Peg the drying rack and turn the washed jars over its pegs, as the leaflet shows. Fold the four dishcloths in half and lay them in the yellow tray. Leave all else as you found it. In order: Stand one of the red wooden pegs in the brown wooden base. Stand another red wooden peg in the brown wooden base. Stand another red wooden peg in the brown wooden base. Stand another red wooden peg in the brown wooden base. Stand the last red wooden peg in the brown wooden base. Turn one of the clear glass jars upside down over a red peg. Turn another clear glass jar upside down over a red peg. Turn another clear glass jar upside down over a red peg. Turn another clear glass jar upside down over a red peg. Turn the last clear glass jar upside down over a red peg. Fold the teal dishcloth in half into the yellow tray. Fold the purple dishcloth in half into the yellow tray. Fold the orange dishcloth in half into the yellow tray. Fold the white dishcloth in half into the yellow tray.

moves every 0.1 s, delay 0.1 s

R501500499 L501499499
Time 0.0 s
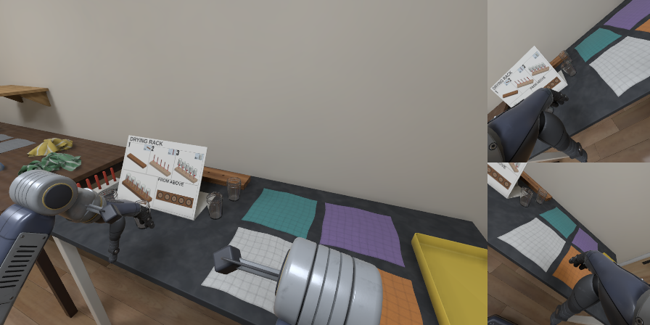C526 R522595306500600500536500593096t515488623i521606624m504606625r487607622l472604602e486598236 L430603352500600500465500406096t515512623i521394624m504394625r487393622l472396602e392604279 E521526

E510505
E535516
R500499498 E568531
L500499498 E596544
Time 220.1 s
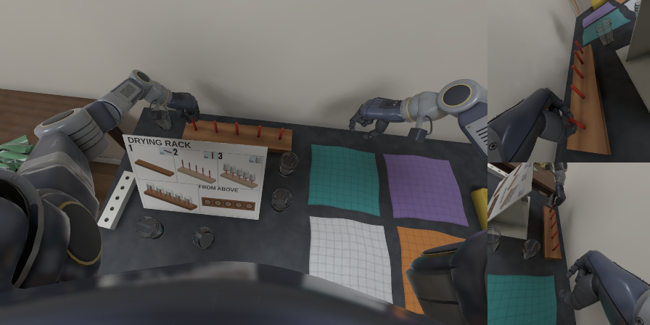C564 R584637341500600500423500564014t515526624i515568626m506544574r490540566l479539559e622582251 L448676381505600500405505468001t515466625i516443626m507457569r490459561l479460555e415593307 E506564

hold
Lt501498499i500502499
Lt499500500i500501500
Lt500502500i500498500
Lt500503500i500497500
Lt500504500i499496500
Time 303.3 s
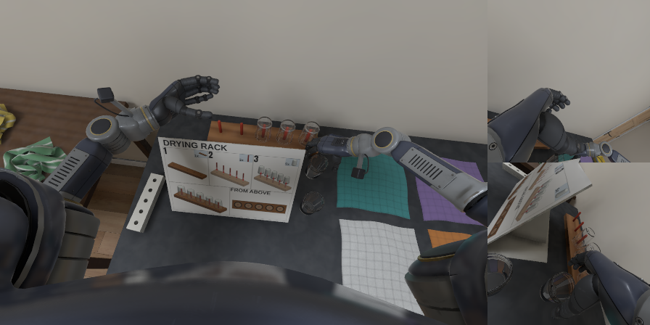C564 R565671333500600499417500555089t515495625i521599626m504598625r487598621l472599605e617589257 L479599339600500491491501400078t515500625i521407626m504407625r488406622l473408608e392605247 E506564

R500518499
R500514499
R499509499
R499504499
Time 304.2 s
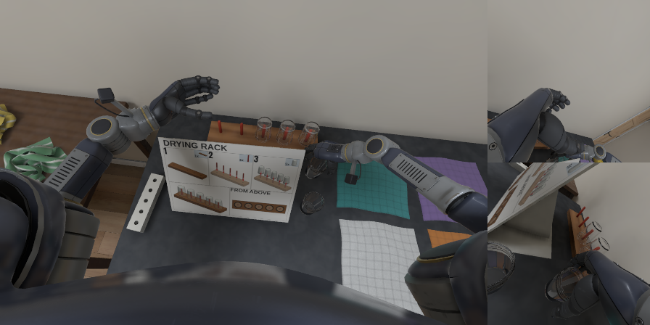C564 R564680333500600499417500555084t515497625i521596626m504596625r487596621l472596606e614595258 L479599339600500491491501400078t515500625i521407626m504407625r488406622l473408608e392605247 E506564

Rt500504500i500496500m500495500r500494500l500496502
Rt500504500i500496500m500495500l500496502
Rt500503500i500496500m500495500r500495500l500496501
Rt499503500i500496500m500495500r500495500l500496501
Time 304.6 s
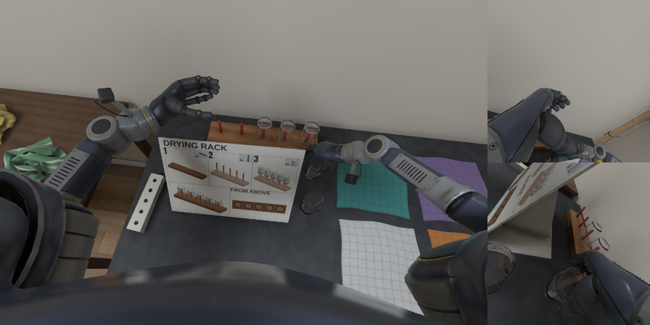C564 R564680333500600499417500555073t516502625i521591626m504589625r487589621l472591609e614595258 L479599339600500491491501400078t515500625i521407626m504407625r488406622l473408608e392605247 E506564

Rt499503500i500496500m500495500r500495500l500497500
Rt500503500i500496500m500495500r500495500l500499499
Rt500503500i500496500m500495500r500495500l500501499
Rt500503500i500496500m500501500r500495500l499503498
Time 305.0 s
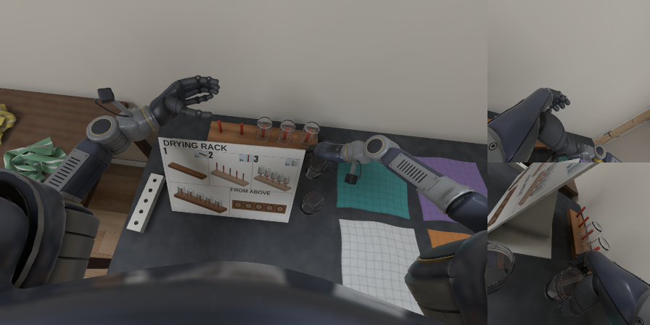C564 R564680333500600499417500555064t515506625i521586626m504584625r487583621l473583611e614595258 L479599339600500491491501400078t515500625i521407626m504407625r488406622l473408608e392605247 E506564

Rt500503500i500496500m500502500r500495500l499504498
Rt500504500i500496500r500495500l499505498
Rt500504500i500495500r500495500l499508498
Rt500504500i500501500r500495500
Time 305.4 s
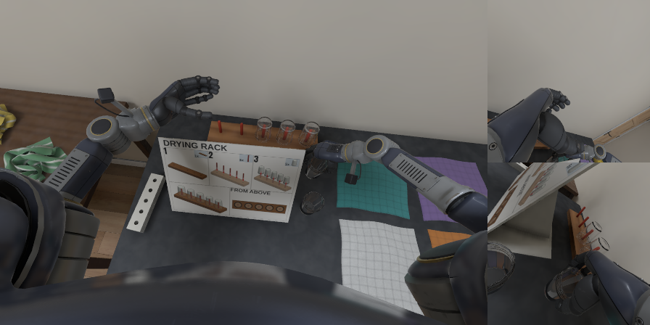C564 R564680333500600499417500555059t515509625i521582626m504585625r487577621l473583611e614595258 L479599339600500491491501400078t515500625i521407626m504407625r488406622l473408608e392605247 E506564

Ri500499500m500499500r500502500
Rt500511499i500494499m500497500
Rt501518498i500490499m500495500
Rt501519497i500489498m500494499r501498500l500499500
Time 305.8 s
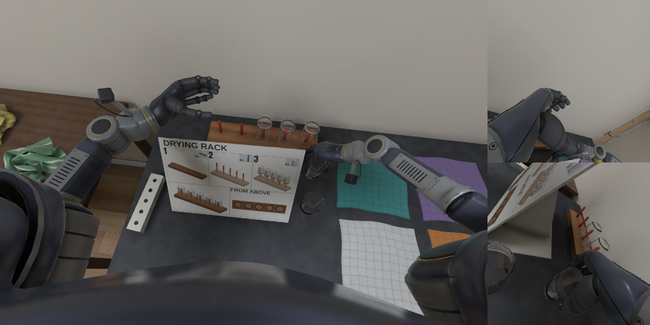C564 R564680333500600499417500555056t515512625i521581625m504584625r487578622l472590609e614595258 L479599339600500491491501400078t515500625i521407626m504407625r488406622l473408608e392605247 E506564

Rt501520497i499487499m501492499
Rt501520497
R500499499i499487499r500497500l500498500
Rm500492499
R500498499
R500491499
R500481499r500497499l500499500
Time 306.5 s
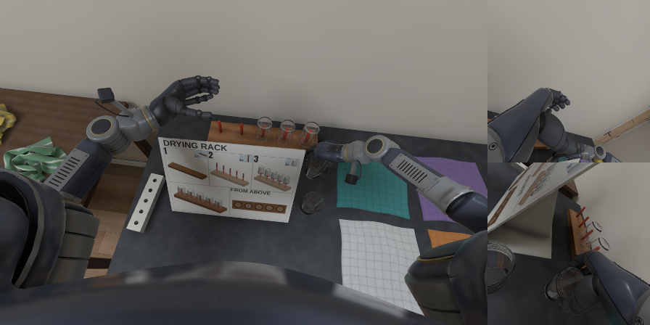C564 R564680333500600499417500555054t516512624i521580626m504583625r487577622l472587609e614595257 L479599339600500491491501400078t515500625i521407626m504407625r488406622l473408608e392605247 E506564

R500471499
R500462499e513476501
R499455499l500499500e514471502
R499452499e512471500
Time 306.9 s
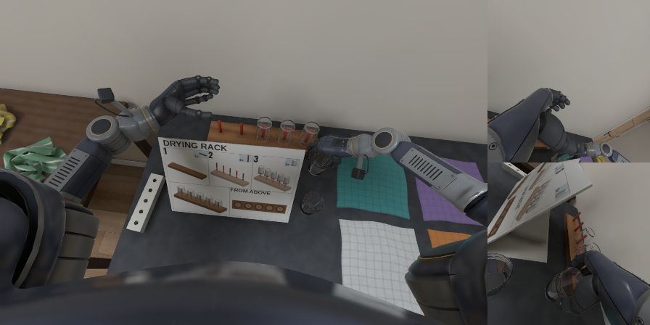C564 R565668333500600500417500555054t516512624i521580626m504583625r487576621l472586609e618587257 L479599339600500491491501400078t515500625i521407626m504407625r488406622l473408608e392605247 E506564

R499450500e510472500
R498451500e509473500
R496455499499501502500e507478498
R495459499499503505500e505484495
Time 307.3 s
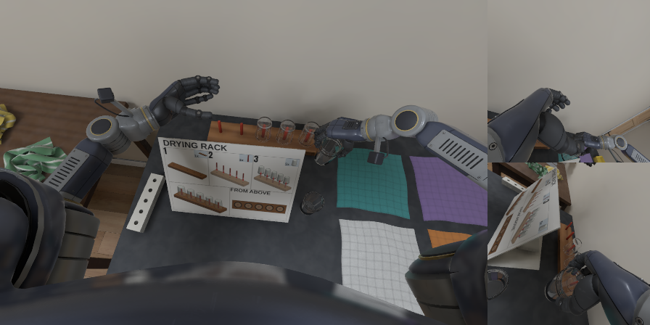C564 R564646333500600500417500555054t516512624i521580626m504583625r487576621l472585609e623574256 L479599339600500491491501400078t515500625i521407626m504407625r488406622l473408608e392605247 E506564

R496467499498506509500e503493492
R497476499497508512500
R496479500497509514500
R496479500497509514500
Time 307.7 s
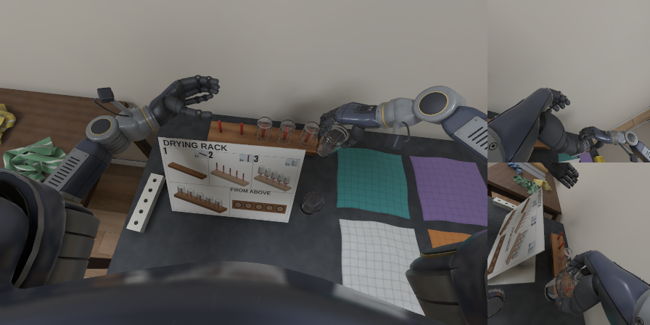C564 R562632333487599497422492562054t516512624i521580626m504583625r487576621l472585609e625571253 L479599339600500491491501400078t515500625i521407626m504407625r488406622l473408608e392605247 E506564

R495480499497509513500
R494480498497510513500e500504489
R494480499497510513500
R494480499497509513500
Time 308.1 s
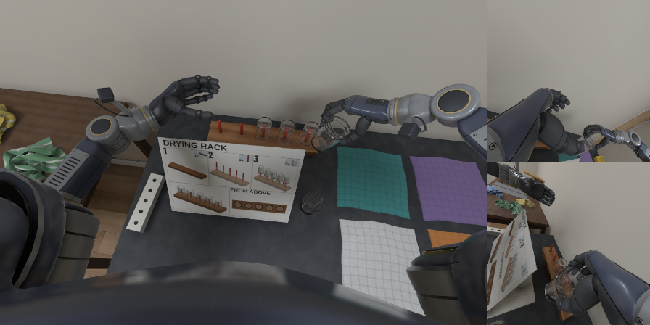C564 R559622333466594496435480573054t516512624i521580626m503583625r487576621l472585609e625574247 L479599339600500491491501400078t515500625i521407626m504407625r488406622l473408608e392605247 E506564

R493480499497509514500
R493481499497509514500
R493482498497509513500t499521497r501498500l500499500e498506489
R492484498497509513500e498506489
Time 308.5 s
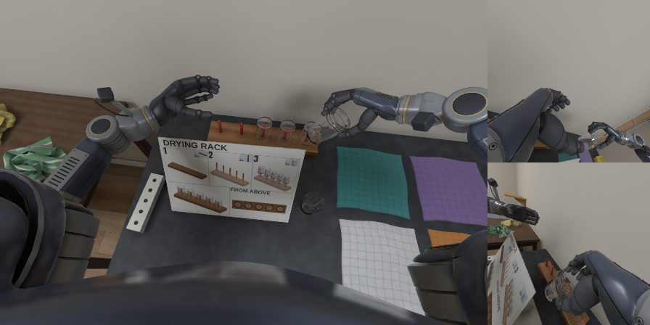C564 R556614333447585497451472583054t516512624i521580626m503583625r487576621l472585609e624578242 L479599339600500491491501400078t515500625i521407626m504407625r488406622l473408608e392605247 E506564

R492485498497510514500e497508489
R491486498497509514500e497508489
R491488499497509513500e496509490
R490489499497509513500e495510491
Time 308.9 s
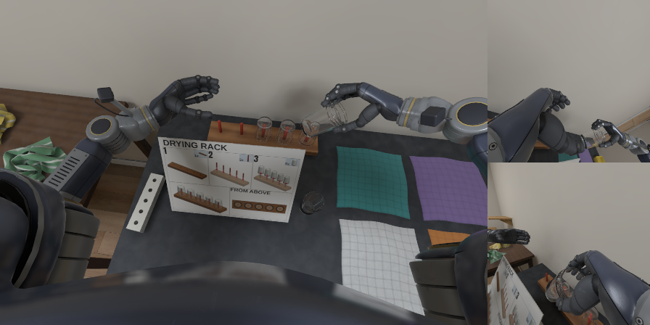C564 R552607333433574502468469589054t514512624i521580626m503583625r488577622l472584609e623580237 L479599339600500491491501400078t515500625i521407626m504407625r488406622l473408608e392605247 E506564

R488489499496507514500e495510496
R486490499494504515500t502521497r500498500l500499500
R484491500493503515500
R483493500493503514500
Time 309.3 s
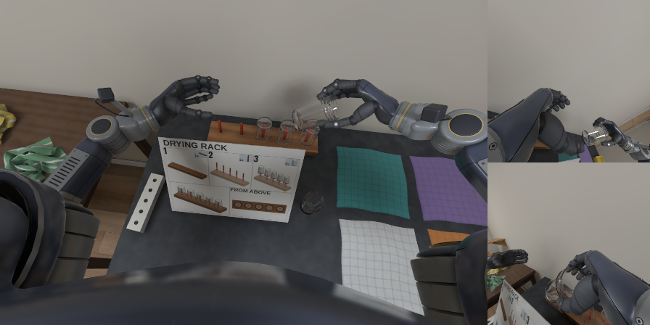C564 R547602334419558506485470594054t514512624i521580626m503583625r488577622l472584609e621585234 L479599339600500491491501400078t515500625i521407626m504407625r488406622l473408608e392605247 E506564

R483495500493503514500
R483497500493503515500
R482498500493503515500
R481499499493503515500e492514503
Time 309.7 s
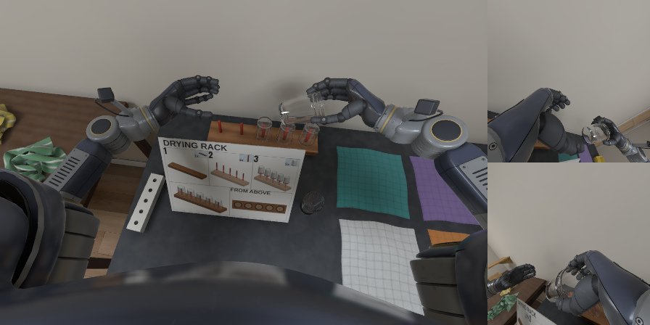C564 R538599334407537504497480598054t515512624i521580626m503583625r487577622l472583609e618591235 L479599339600500491491501400078t515500625i521407626m504407625r488406622l473408608e392605247 E506564

R481499499493503515500
R482499500493503514500
R484500500494503514500
R485501499494503514500
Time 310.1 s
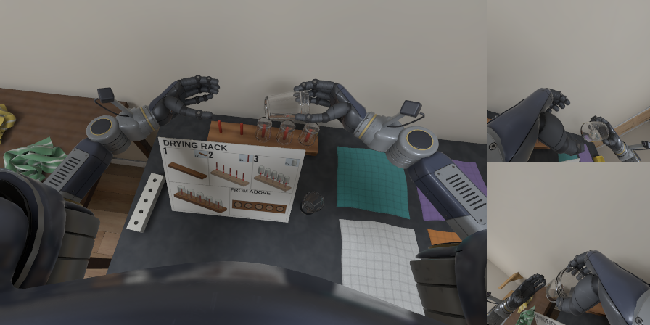C564 R530598335401515506505491600054t515512624i521580626m503583625r487577622l472583609e614597236 L479599339600500491491501400078t515500625i521407626m504407625r488406622l473408608e392605247 E506564

R481500499495503511500
R475498500497502506500
R476498501
R481499501500500501500
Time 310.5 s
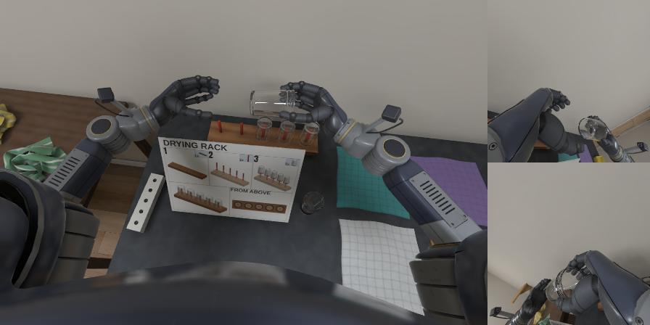C564 R521597335400500509509500600054t515512624i521580626m503583625r487577622l472583609e609604238 L479599339600500491491501400078t515500625i521407626m504407625r488406622l473408608e392605247 E506564

R489499500
hold
R500499498
hold
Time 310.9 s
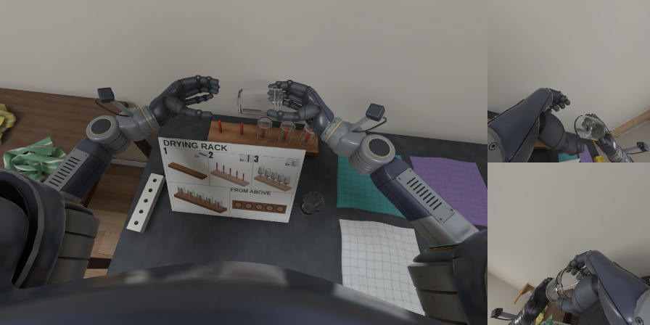C564 R516597336400499509509500600054t515512624i521580626m503583625r487577622l472583609e608605241 L479599339600500491491501400078t515500625i521407626m504407625r488406622l473408608e392605247 E506564

Rt503521497l500499500
hold
L502499499
L507498498
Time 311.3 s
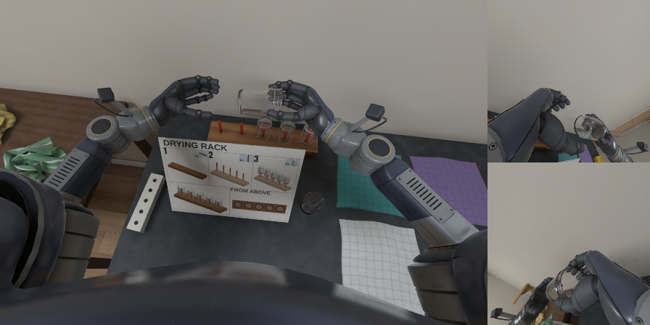C564 R516597336400499509509500600054t515512624i521580626m503583625r487577622l472582609e608605242 L479599339600500491491501400078t515500625i521407626m504407625r488406622l473408608e392605247 E506564

L514497497499500500500
L519496496
L523496495
L527496496e499499516
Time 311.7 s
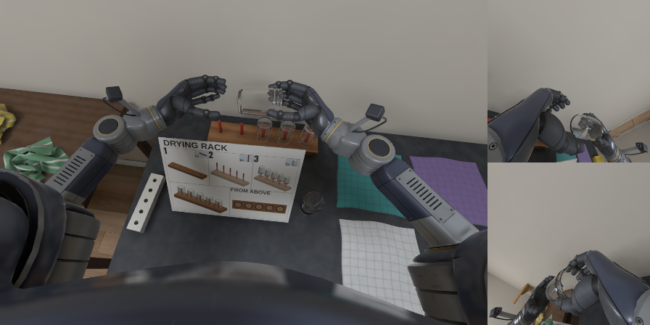C564 R516597336400499509509500600054t516512625i521580626m503583625r487576622l472582609e608605242 L483598338600500490490500400078t515500625i521407626m504407625r488406622l473408608e392605250 E506564

L527497496e499499518
L525499496e501500517
L520499496
R500499498 L515499497
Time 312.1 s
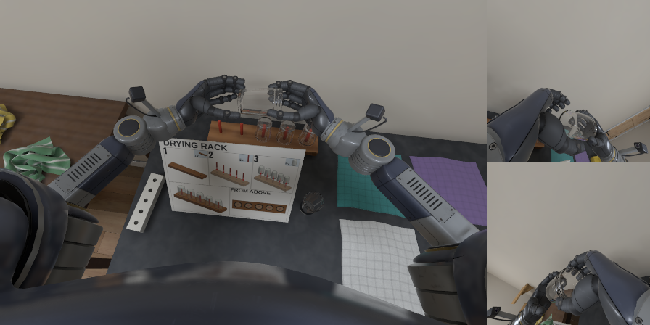C564 R516597336400499509509500600054t516512625i521580626m503583625r487576622l472582609e608605242 L496597337600500490490500400078t515500625i521407626m504407625r488406622l473408608e392605257 E506564

L509500498
L504500498
hold
Rt501521497m501493499r500498499l500499500
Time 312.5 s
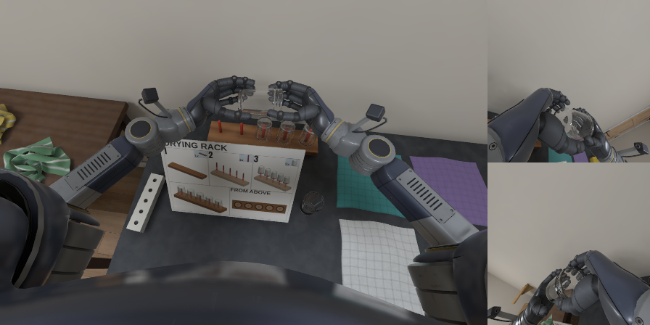C564 R516597336400499509509500600054t516512625i521580626m503583625r487576622l472582609e608605241 L500597337600500491491500400078t515500625i521407626m504407625r488406622l473408608e393605260 E506564

hold
hold
hold
L499499499
hold
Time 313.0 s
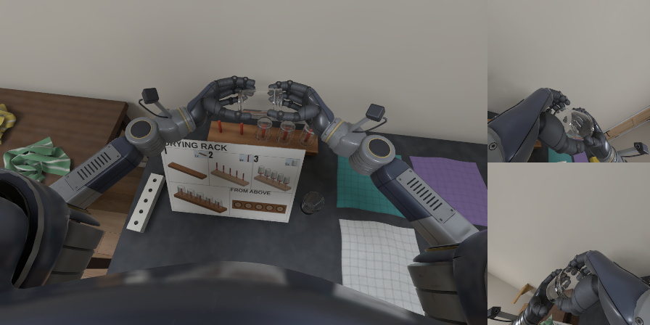C564 R516597336400499509509500600054t516512625i521580626m504583625r487576621l472581609e608605241 L500597337600500491491500400078t515500625i521407626m504407625r488406622l473408608e393605260 E506564

hold
hold
Lt500497500i500504500m500505500r500505500l500506501
Ll500506501
Lt500497500i500504500m500505500r500505500l499504500
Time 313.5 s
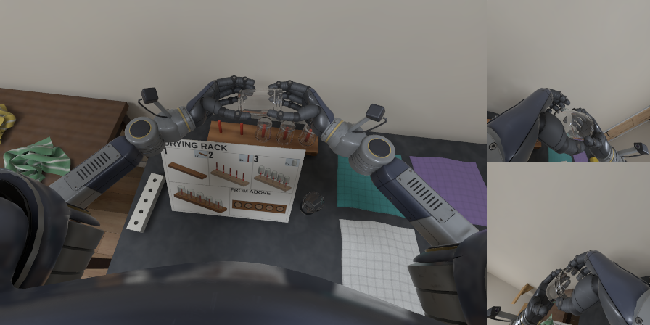C564 R516597336400499509509500600054t516512625i521580626m504583625r487576621l472581609e608605241 L500597337600500491491500400076t515499625i521408626m504408625r488407622l473410609e393605260 E506564

Lt500497500i500504500m500505500r500505500l499499499
Lt500497500i500504500m500505500r500505500l499497498
Lt500497500i500504500m500505500r500505500l499495498
Lt500497500i500504500m500505500r500505500l499492498
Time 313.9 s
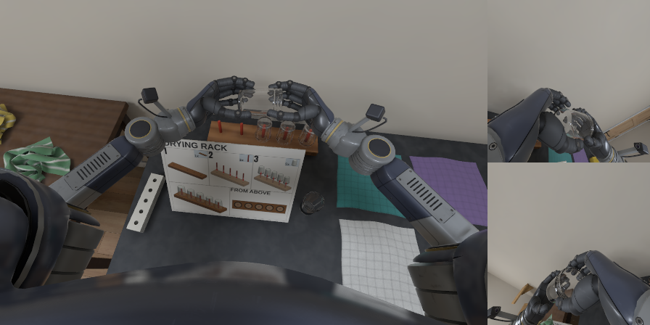C564 R516597336400499509509500600054t516512625i521580626m504583625r487576621l472581609e608605241 L500597337600500491491500400066t515495625i521413626m504415625r488414622l473418611e393605260 E506564

Lt500497500i500504500m500499500r500505500
Lt500497500i500504500m500499500r500505500
Rt500521497r500499500l500499500 Lt500496500i500505500r500505500
Lt500496500i500505500r499500500
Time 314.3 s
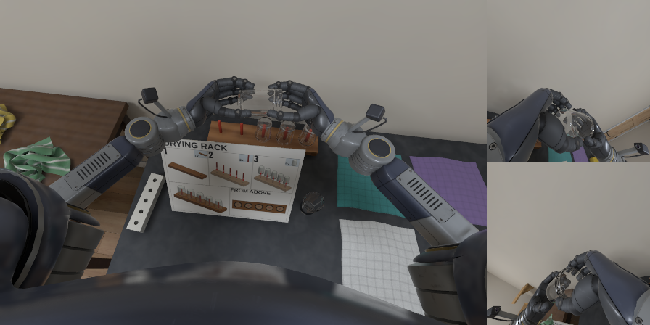C564 R516597336400499509509500600054t516512625i521580626m504583625r487576621l472581609e608605241 L500597337600500491491500400060t515492625i521418626m504416625r488420622l472410609e393605260 E506564

Lt500496500i500505500r500499500
Lt500496500i500506500
Lt500496500i500501500
Lt500496500
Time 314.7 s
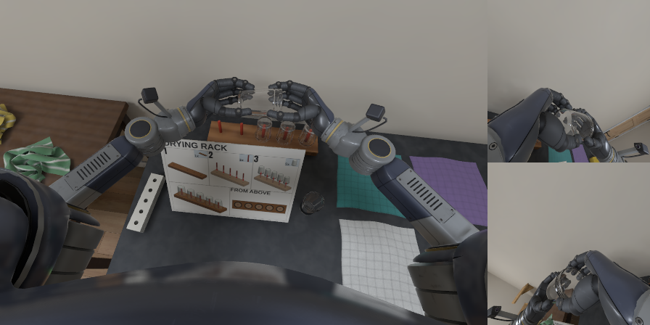C564 R516597336400499509509500600054t514512624i521580626m504583625r487577621l472580609e608605241 L500597337600500491491500400053t515487625i521423626m504416625r487420622l472410609e393605260 E506564

Lt500496500i500499500
Lt500496500
Lt500501500i500501500
Lt500494499i500506499m500502500r500501500
Lt501486497i500510498m500505499r500502500
Rt503521497l500499500 Lt501480496i500512498m500506499r500503500l500501500
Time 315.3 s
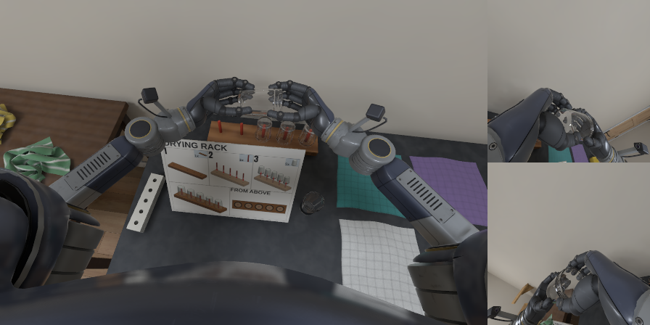C564 R516597336400499509509500600054t514512624i521580626m504583625r487577621l472580609e608605241 L500597337600500491491500400048t515482625i521422626m504416625r487419622l472410609e393605260 E506564

Lt501482496r500504499
Lt501482496i499512498m500507499
Lt500482496l500502500
hold
Lm501507499
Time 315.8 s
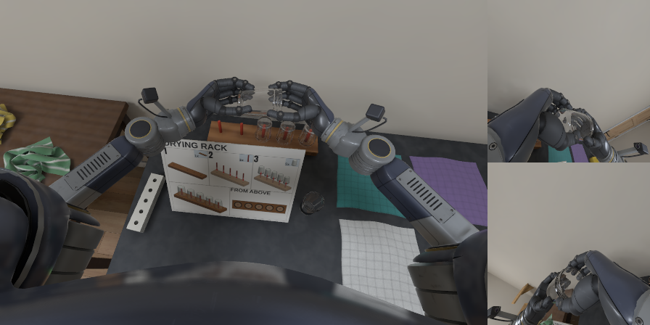C564 R516597336400499509509500600054t515512624i521580626m504583625r487577621l472579609e608605241 L500597337600500491491500400045t516481624i521424625m503417625r487420621l472413609e393605260 E506564

hold
R500499499500500500500t501511499i500494499m500496499r500499500l500499500 Ll500501500
Rt501500500i500499500m500499500r500499500l500501500
Rt500499500i500502500m500502500r500502500l500502500
Rt500498500i500503500m500503500r500503500l500504500 Ll500501500
Rt500497500i500504500m500504500r500505500l500504500
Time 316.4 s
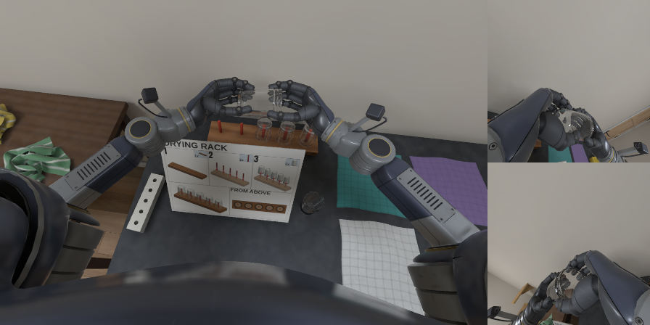C564 R516597336400499509509500600058t515510624i521580626m504583625r487577621l472580609e608605242 L500597337600500491491500400045t516481624i521424625m504417625r487420621l472414609e393605260 E506564

Rt500493500i500509500m500508500r500511500l500510499 Lt500481496m500507499r501504500l500501500
Rt500486500i500516500m500514500r500518500l501513497
Rm500510500l501511497
Rr501509500
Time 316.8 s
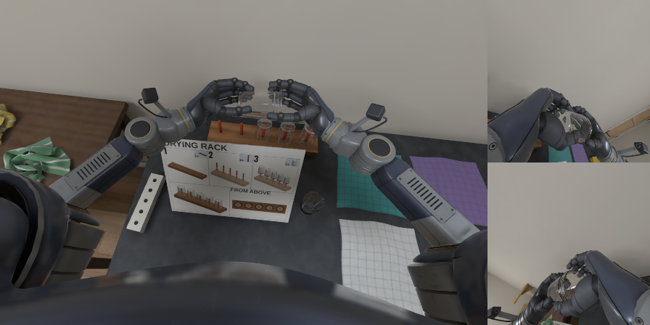C564 R516597336400499509509500600076t515502625i521592626m504593625r487590622l472591608e608605242 L500597337600500491491500400043t515480624i521427625m504418625r487420621l472415609e393605260 E506564

Rt500499500l500503499 Lm501507499l500501500
Rl500502499
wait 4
R500500498
hold
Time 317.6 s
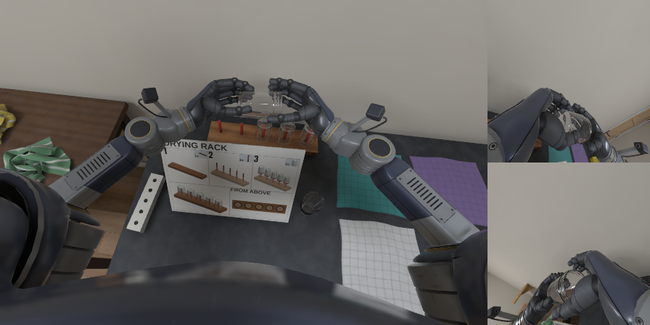C564 R516597336400499509509500600088t515495625i521599626m504598625r488599621l473598606e608605242 L500597337600500491491500400042t515480624i521427625m504418625r487420621l472417609e393605260 E506564

hold
R499501498500500499500
R499502498500500498500
R500502498500500497500
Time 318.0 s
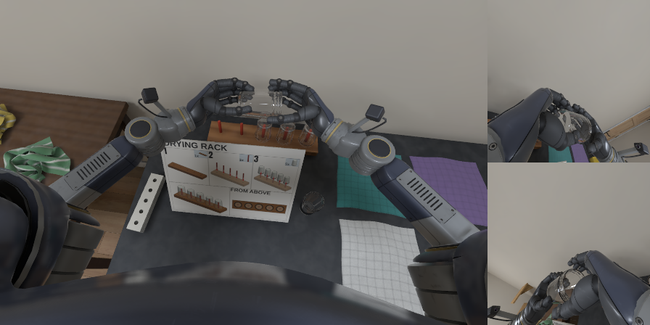C564 R516597335400500509509500600088t515495625i521599626m504598625r488599621l473598606e609605241 L500597337600500491491500400042t515480624i521427625m504418625r487420621l472417609e393605260 E506564

R500503498500500496500
R500503499500500497500
R500502499500500498500
hold
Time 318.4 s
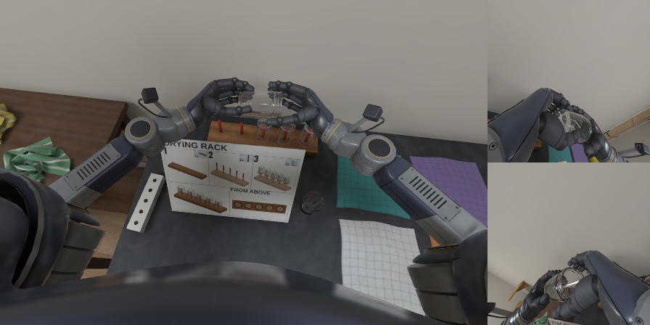C564 R515599335401505509509500600088t515495625i521599626m504598625r488599621l473598606e611602243 L500597337600500491491500400042t515480624i521427625m504418625r487420621l472417609e393605260 E506564

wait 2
Rt500504500i500496500m500495500r500495500l500496502
hold
Rt500504500m500495500r500495500l500496502
Rt500504500i500497500m500495500r500495500l500496502
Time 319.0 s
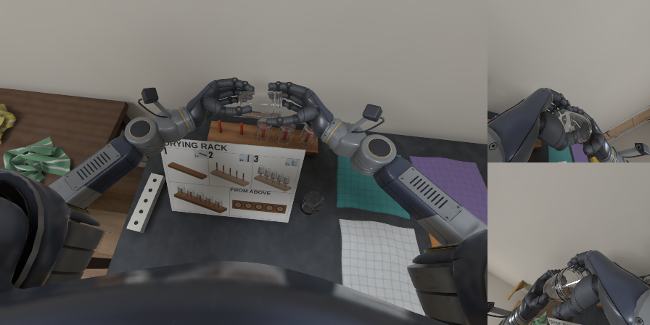C564 R515599335401506509509500600081t515498625i521595626m504594625r488595621l473595607e611601243 L500597337600500491491500400042t515480624i521427625m504418625r487420621l472417609e393605260 E506564

Rt500504500i500497500m500495500r500495500l500496502
Rt500504500i500497500m500495500r500495500l500495501
Rt500503500i500497500m500495500r500495500l500495500
Rt500503500i500497500m500495500r500495500l500495500
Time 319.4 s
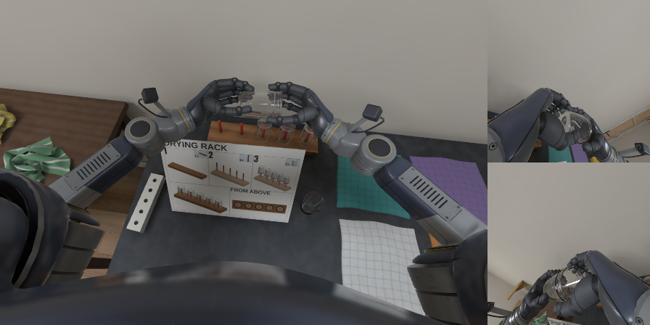C564 R515599335401506509509500600072t515503625i521592626m504588625r488589621l473589609e611601243 L500597337600500491491500400042t515480624i521427625m504418625r487420621l472417609e393605260 E506564

Rt500504500i500497500m500495500r500495500l500495500
Ri500497500m500495500r500495500l500495500
Rt500504500i500497500m500495500r500495500l500495500
Rt500504500i500497500m501500500r500495500l500495500
